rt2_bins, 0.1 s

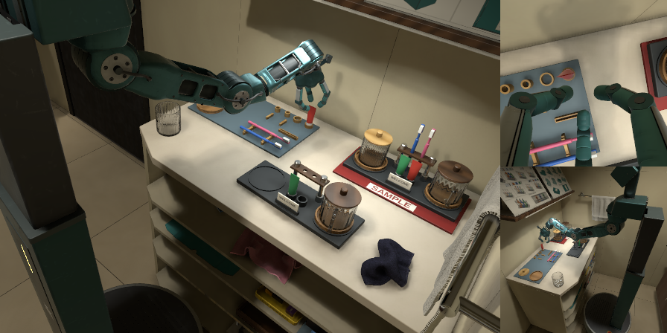R 752 -42 132, 32 -11 -94, -57 -82 -10, 32, tips 0 -24 152, 21 12 153, -21 12 152. Base. Camera -263 -728 821, 57 52 -63, 72 -69 8

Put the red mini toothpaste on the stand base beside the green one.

0 132 130 127 135 129 105 200 128 128 128 128 128 128 128 128 128 128 128 128
